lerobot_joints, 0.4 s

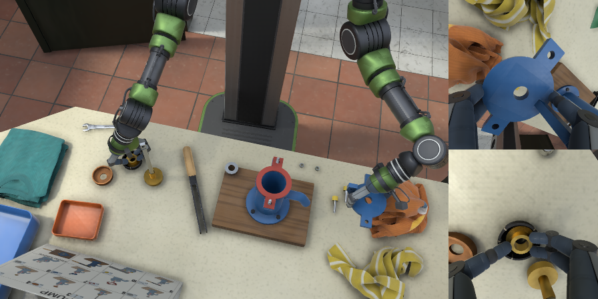R joints 10 3 70 -29 -49 -124, 481 -323 15, -5 7 -100, -63 77 9, 25, tips 0 -25 129, 12 17 131, -12 16 131. L joints 31 15 76 52 -90 89, 551 370 160, 12 -17 -98, 48 -85 20, 66, tips 0 43 143, 12 -41 145, -12 -38 145. Torso joints 831. Camera 1038 64 1277, -45 -8 -89, -18 98 1
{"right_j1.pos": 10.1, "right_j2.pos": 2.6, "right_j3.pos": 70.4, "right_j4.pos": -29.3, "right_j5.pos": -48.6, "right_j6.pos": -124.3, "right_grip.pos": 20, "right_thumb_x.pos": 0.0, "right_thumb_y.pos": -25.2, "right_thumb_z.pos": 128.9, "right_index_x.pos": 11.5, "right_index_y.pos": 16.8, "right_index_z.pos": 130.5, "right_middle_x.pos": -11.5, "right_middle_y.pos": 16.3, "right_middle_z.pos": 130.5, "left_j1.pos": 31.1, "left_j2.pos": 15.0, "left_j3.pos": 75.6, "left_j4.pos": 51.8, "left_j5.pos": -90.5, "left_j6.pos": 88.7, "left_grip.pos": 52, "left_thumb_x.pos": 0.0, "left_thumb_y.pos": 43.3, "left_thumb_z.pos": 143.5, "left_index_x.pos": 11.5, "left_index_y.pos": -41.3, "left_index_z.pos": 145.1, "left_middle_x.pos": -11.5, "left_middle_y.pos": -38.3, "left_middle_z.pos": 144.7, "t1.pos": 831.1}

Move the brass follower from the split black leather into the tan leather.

{"right_j1.pos": 10.3, "right_j2.pos": 2.0, "right_j3.pos": 72.3, "right_j4.pos": -28.5, "right_j5.pos": -49.8, "right_j6.pos": -125.4, "right_grip.pos": 7, "right_thumb_x.pos": 0.0, "right_thumb_y.pos": -15.5, "right_thumb_z.pos": 124.8, "right_index_x.pos": 11.5, "right_index_y.pos": 12.3, "right_index_z.pos": 128.0, "right_middle_x.pos": -11.5, "right_middle_y.pos": 12.6, "right_middle_z.pos": 127.9, "left_j1.pos": 31.1, "left_j2.pos": 14.8, "left_j3.pos": 76.2, "left_j4.pos": 51.8, "left_j5.pos": -90.7, "left_j6.pos": 89.0, "left_grip.pos": 41, "left_thumb_x.pos": 0.0, "left_thumb_y.pos": 14.1, "left_thumb_z.pos": 137.3, "left_index_x.pos": 11.5, "left_index_y.pos": -20.6, "left_index_z.pos": 142.7, "left_middle_x.pos": -11.5, "left_middle_y.pos": -23.4, "left_middle_z.pos": 143.3, "t1.pos": 831.3}
